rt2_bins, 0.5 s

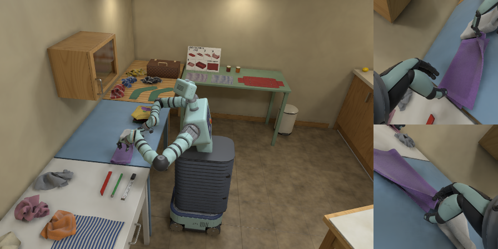R 514 35 39, 23 17 -96, 96 13 25, 36, tips 13 15 104, 17 63 105, 3 63 105. L 533 250 110, 13 -5 -99, -90 42 -14, 36, tips 13 -15 104, 17 -64 105, 4 -63 105. Base. Camera 13 1626 1227, 6 -84 -54, -99 -10 5

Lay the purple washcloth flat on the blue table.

0 129 127 126 128 126 127 139 128 128 128 128 129 129 128 128 129 128 128 128 128 128 128 142 128 128 128 128 128 128 128 128 128 128 128 128
